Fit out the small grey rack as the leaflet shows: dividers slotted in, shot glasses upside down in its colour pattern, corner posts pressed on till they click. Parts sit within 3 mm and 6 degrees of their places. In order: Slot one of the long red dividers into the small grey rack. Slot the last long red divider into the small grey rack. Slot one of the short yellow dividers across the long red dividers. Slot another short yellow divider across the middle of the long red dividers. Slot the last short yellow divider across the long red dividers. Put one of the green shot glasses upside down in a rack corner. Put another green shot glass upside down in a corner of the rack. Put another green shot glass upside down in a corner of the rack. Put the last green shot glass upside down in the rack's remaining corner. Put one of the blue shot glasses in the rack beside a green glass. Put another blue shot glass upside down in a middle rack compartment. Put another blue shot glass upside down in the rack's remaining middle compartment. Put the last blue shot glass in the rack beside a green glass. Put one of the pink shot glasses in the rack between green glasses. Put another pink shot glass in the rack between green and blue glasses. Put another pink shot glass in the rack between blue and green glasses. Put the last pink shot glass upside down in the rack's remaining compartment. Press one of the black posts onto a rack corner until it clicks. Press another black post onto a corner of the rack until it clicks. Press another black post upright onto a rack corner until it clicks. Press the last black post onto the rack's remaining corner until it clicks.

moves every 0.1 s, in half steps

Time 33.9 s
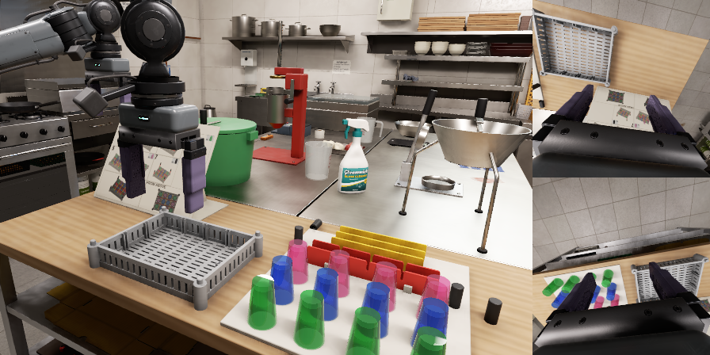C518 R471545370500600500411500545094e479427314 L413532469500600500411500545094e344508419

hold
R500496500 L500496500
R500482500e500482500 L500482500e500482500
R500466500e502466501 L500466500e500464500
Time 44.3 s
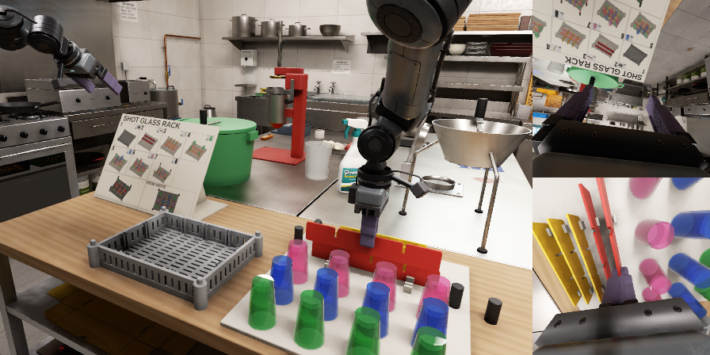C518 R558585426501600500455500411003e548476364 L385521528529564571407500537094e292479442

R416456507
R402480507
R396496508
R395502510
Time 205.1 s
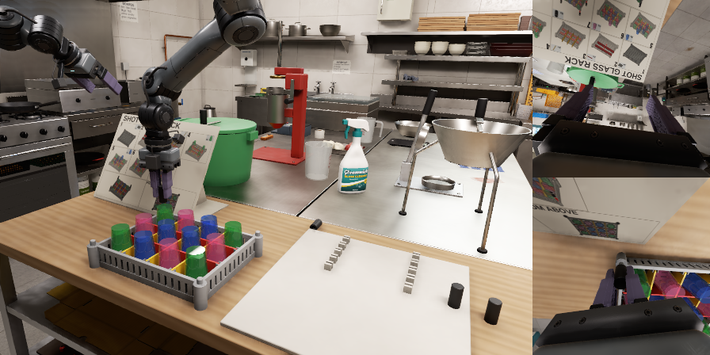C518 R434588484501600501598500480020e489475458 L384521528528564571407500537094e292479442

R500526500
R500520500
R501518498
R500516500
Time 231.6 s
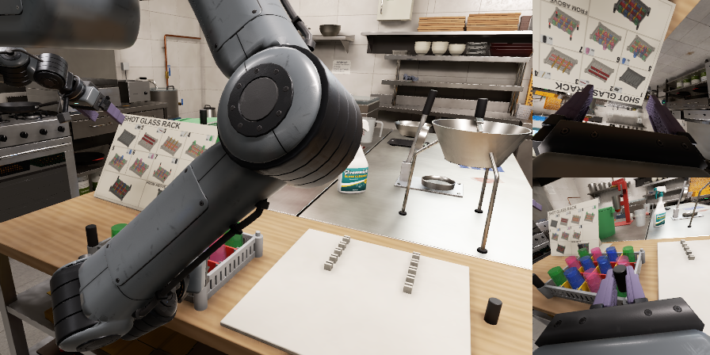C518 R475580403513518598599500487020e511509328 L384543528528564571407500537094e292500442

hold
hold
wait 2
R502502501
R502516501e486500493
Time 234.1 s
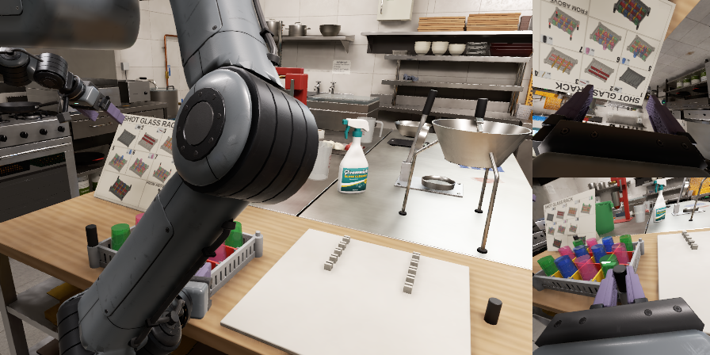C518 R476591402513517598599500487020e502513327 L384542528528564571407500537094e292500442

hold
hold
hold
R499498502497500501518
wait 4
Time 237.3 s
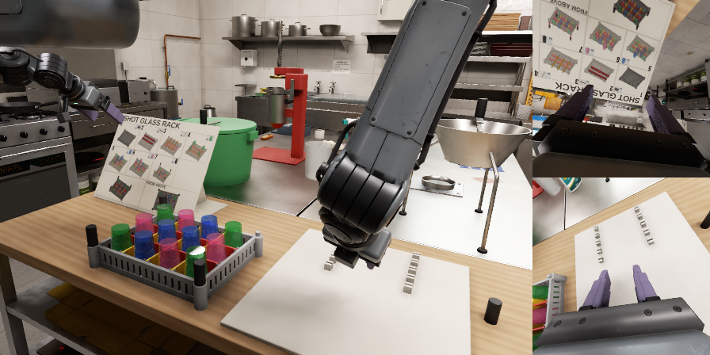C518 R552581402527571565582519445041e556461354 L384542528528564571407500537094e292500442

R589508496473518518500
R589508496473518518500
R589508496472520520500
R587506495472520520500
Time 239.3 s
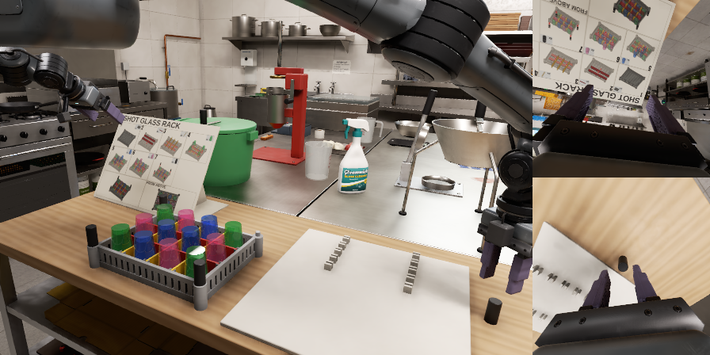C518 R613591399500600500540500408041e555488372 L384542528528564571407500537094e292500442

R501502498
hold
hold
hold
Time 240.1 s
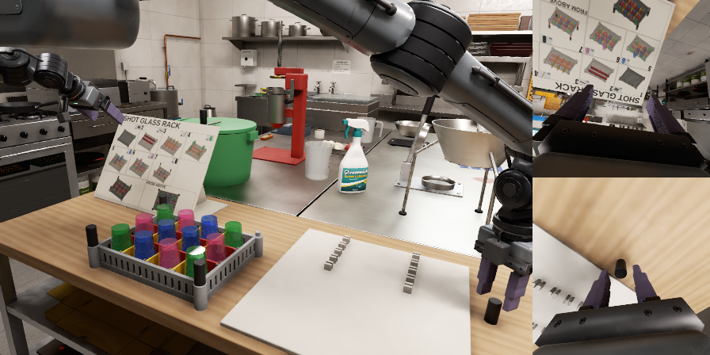C518 R613601397500600500540500408041e553493377 L384542528528564571407500537094e292500442

R500540500
R496530502
R498524499
R504512498e493506558
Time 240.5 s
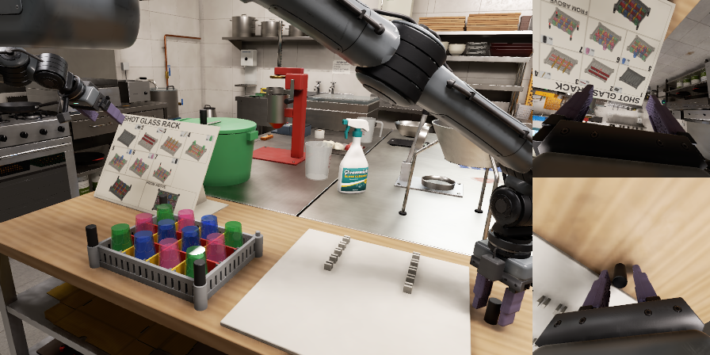C518 R612607397500600500540500408041e551497388 L384543528528564571407500537094e292500442

Re497500534
R504498501
R501500498498500499460
hold
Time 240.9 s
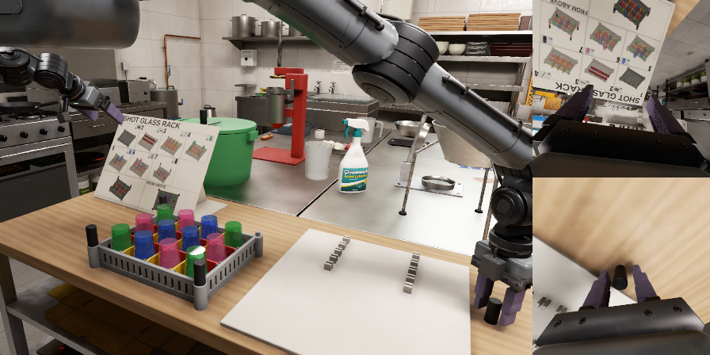C518 R613607397500600500540500408041e551497392 L384543528528564571407500537094e292500442

hold
hold
hold
hold
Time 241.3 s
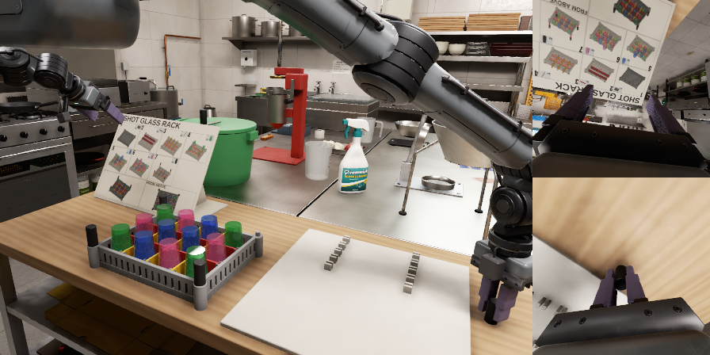C518 R613607397500600500540499408020e551497392 L384542528528564571407500537094e292500442

R498500499
R491500499501502503500e504498469
R494486498e506492437
R504470498501500498500e507492431
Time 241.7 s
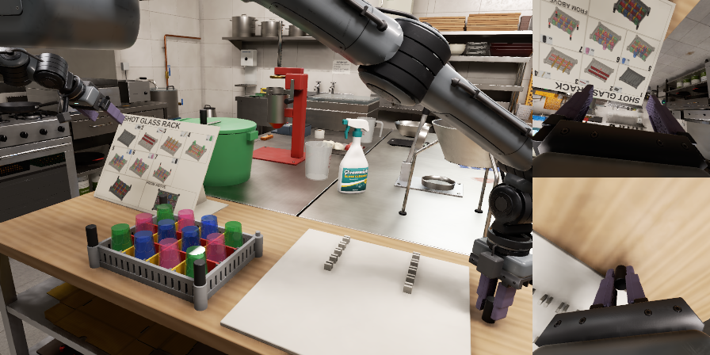C518 R612605397500600500539500408020e552497386 L384542528528564571407500537094e292500442

R510464499e505486446
R504452501
R499424502
R488404504
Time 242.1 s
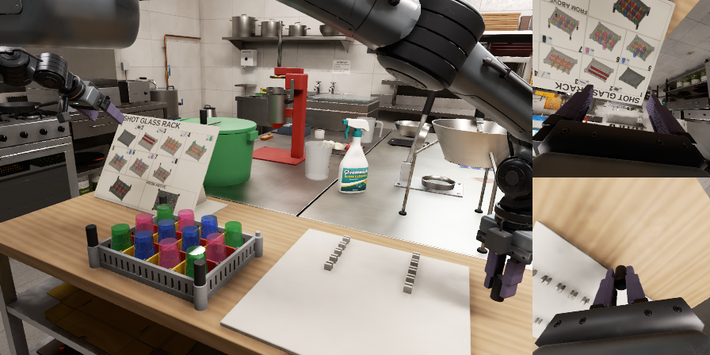C518 R613591397501600500539500408020e553490371 L384542528528564571407500537094e292500442

R467408514
R438434529
R413468541
R401492545e498468470
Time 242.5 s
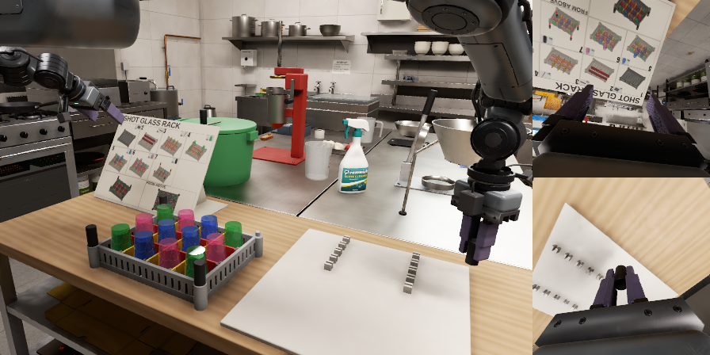C518 R599579404501600500540499408020e555475357 L384543528528564571407500537094e292500442

R398500546
R400502547
R403502546
R403502546
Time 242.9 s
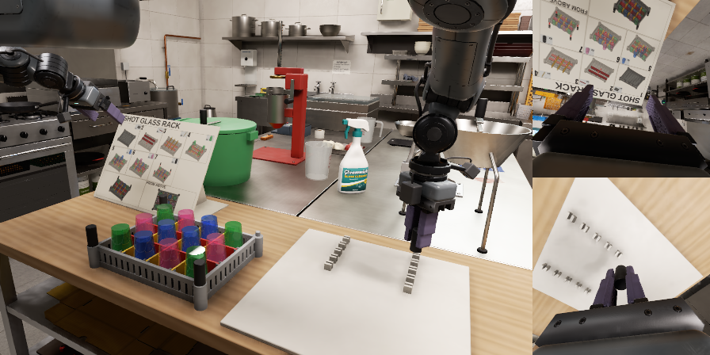C518 R577580415501600500539500408020e554474354 L384542528528564571407500537094e292500442

R404500544
R403500546
R403500546
R403500546e497538529
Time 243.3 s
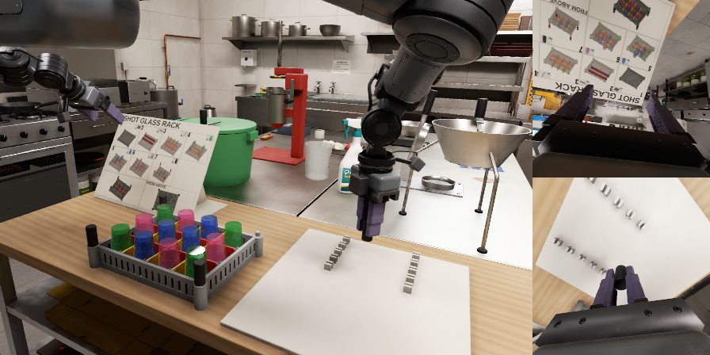C518 R555580425500600500539500408020e552482356 L384542528528564571407500537094e292500442

R404500547e502528540
R404500547e503530547
R403502546e500536555
R401502545e498538561
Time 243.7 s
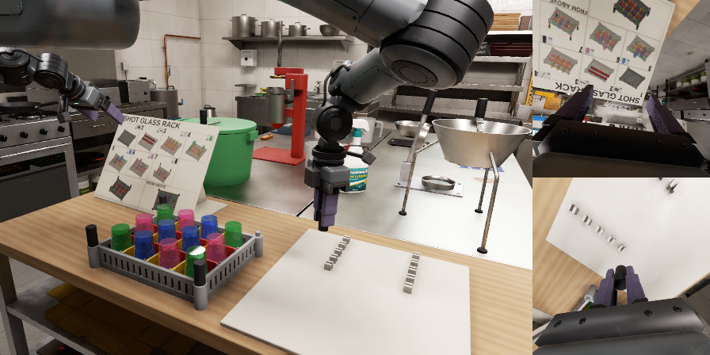C518 R534580435500600500539500408020e553489366 L384543528528564571407500537094e292500442

R403500546e495536569
R403500546e492534578
R403500546e489530586
R407500544e490520592
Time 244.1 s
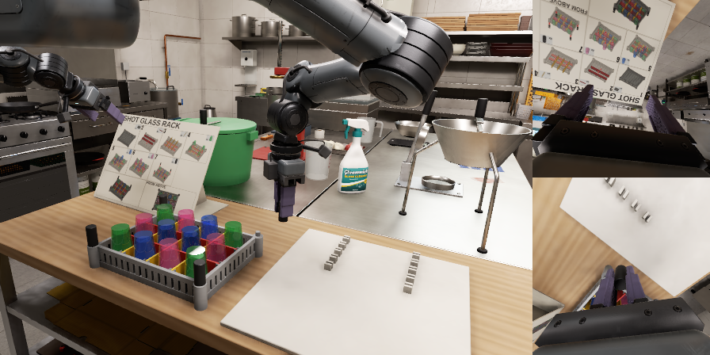C518 R513580445500600500539500408020e551497383 L384542528528564571407500537094e292500442

R414502539e491508594
R435510529e490502577
R466520516e494498546
R487522506e498496521
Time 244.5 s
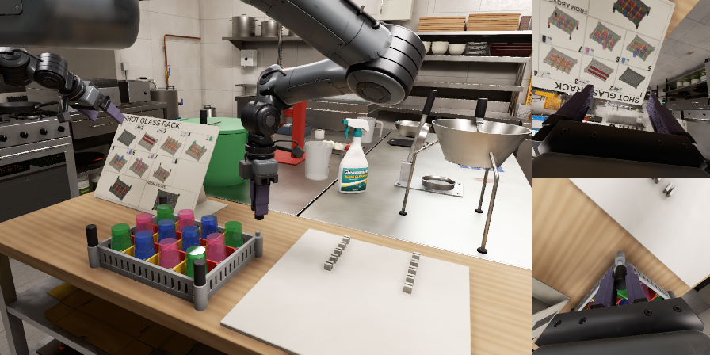C518 R501583451500600500539500408020e550498399 L384542528528564571407500537094e292500442

Re502492508
hold
R500500500e504490505
R498502499e504490508
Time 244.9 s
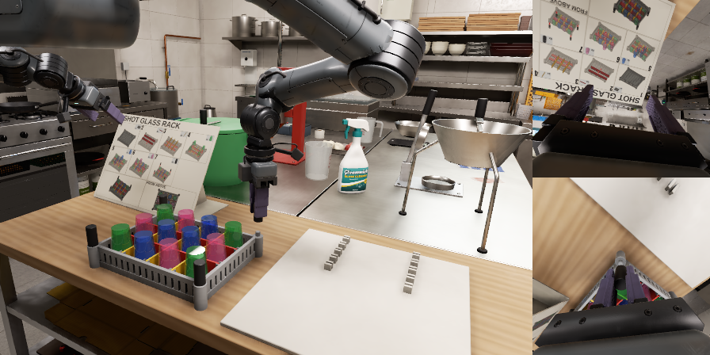C518 R501583451500600500539500408020e550496401 L384543528528564571407500537094e292500442

hold
hold
hold
R500518500e498498506
R499534502501498498500e498500511
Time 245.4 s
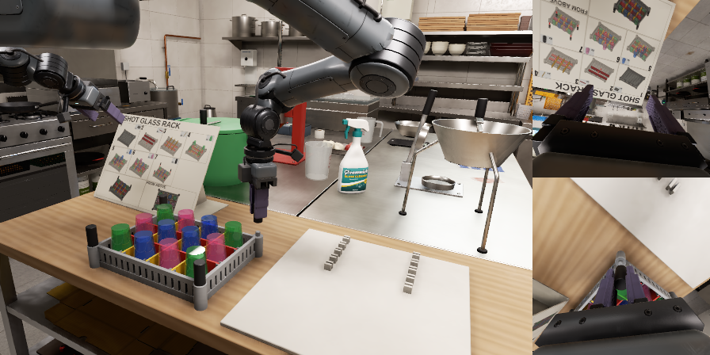C518 R501585451500600500539500408020e550495402 L384542528528564571407500537094e292500442

R499532502e495504508
R500524500501500498500
R502520501
R500518500
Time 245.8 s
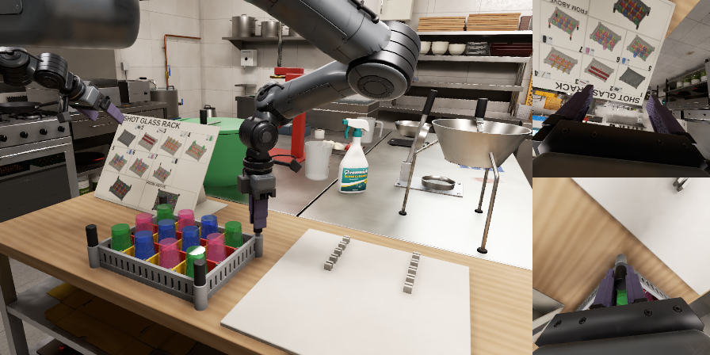C518 R501591451501600501540500408020e550497403 L384542528528564571407500537094e292500442

R500516500
R500516500
R500514500
R500514500
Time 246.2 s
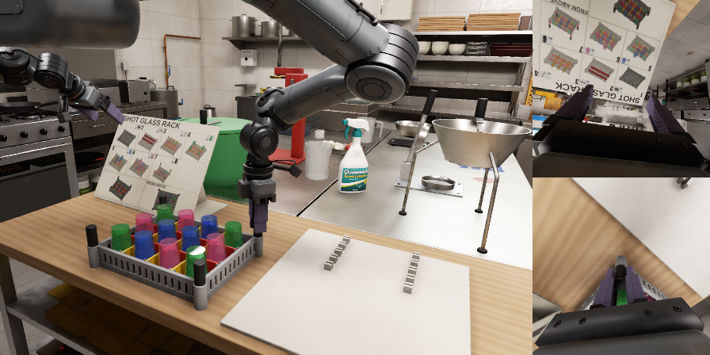C518 R501594451501600500540500408020e549498402 L385542528528564571407500537094e292500442

R500516500
hold
hold
R498506499
R499496497
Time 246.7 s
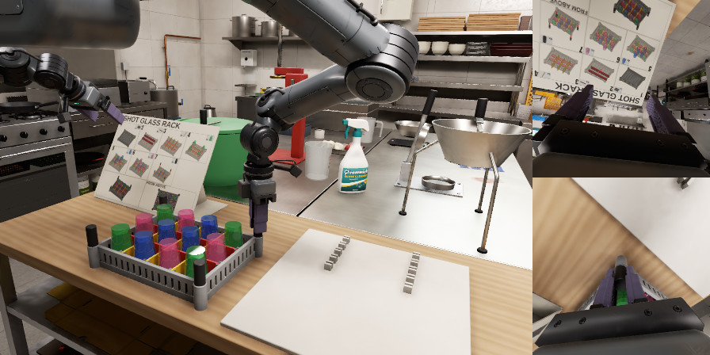C518 R501594451501600500540500408020e549498402 L384543528528564571407500537094e292500442

R500494500
R500494500
hold
hold
R500494500501500498518
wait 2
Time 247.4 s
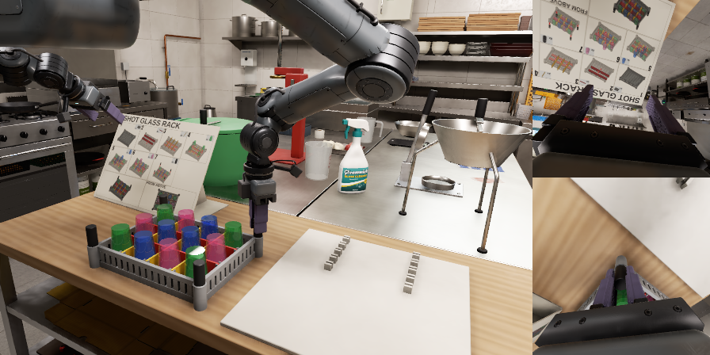C518 R501594451501600500540500408020e549498402 L384542528528564571407500537094e292500442

hold
hold
hold
R500490500
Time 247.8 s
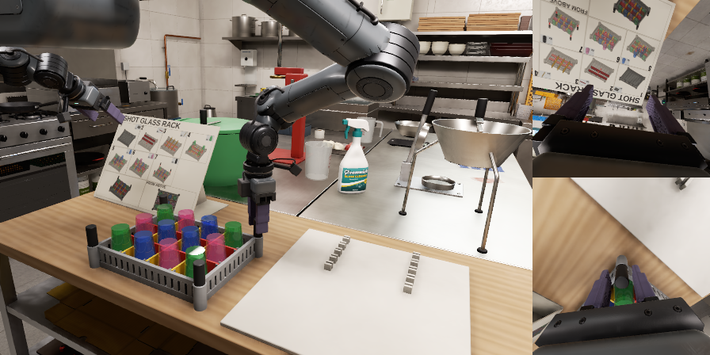C518 R501593451501600501540500408038e549497402 L384542528528564571407500537094e292500442

R500468500
R497442501e513470513
R491422499e518448531
R472416496500500500540e514440548
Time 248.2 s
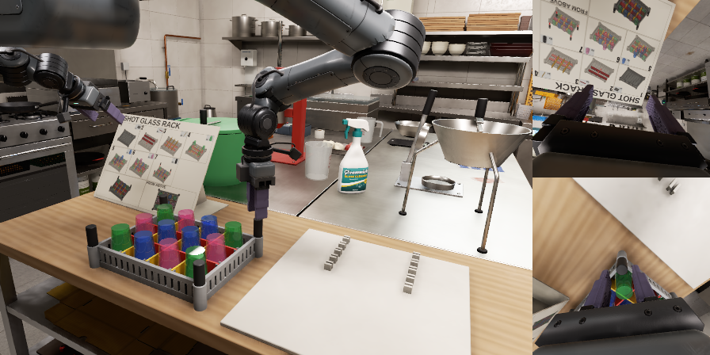C518 R500581451501600501540500408038e552491405 L384543528528564571407500537094e292500442

R446426491499500502540e500446565
R422444487497500501540e483458587
R410460484497500501540e467460605
R406468483499500502540e454458611
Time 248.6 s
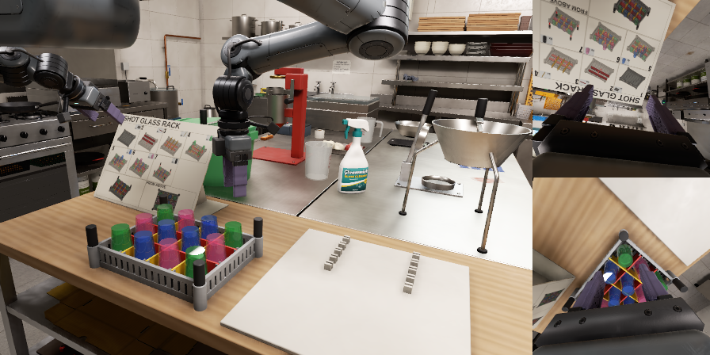C518 R485568449501600501540500408068e549480423 L384543528528564571407500537094e292500442

R406470483e439454615
R408472483e424454613
R417474484e420450600
R435478486e428452577
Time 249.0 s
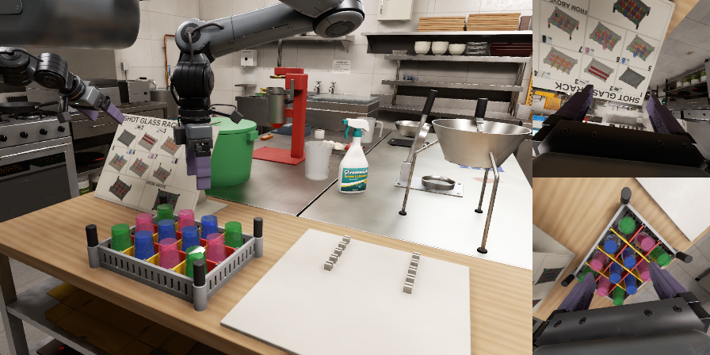C518 R465562445501600501540501408094e534470447 L384542528528564571407500537094e292500442

R456486490e443458554
R474492495e467468531
R488496500499500502500e484478513
Re492486504
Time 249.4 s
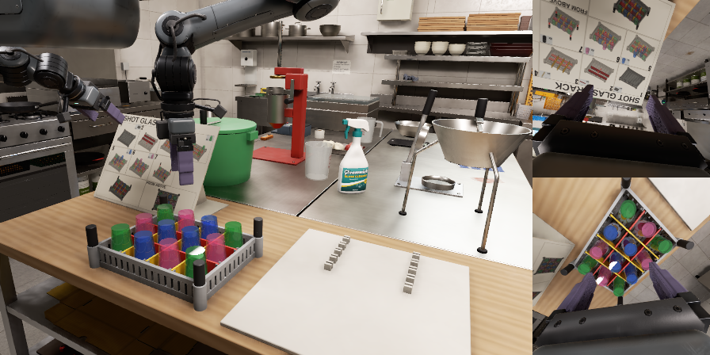C518 R459560444500600500540500408094e525463455 L384542528528564571407500537094e292500442

hold
R500500500
hold
hold
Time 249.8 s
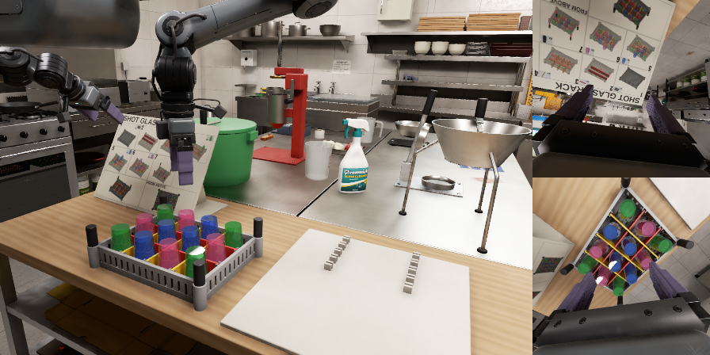C518 R459560444500600500540500408094e525462455 L384542528528564571407500537094e292500442

hold
hold
hold
hold
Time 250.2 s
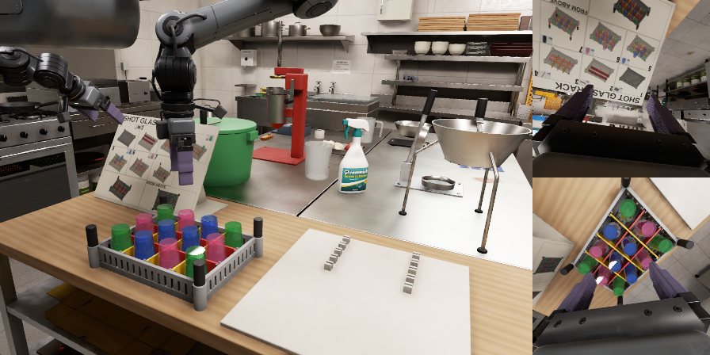C518 R459560444500600500540500408094e525462455 L384542528528564571407500537094e292500442

hold
hold
hold
hold
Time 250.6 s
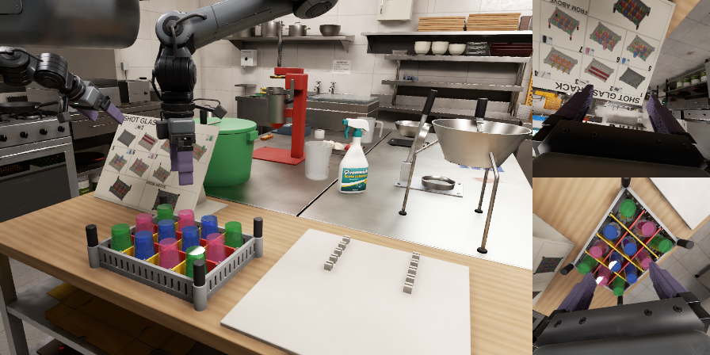C518 R459560444500600500540500408094e525462455 L384542528528564571407500537094e292500442

done
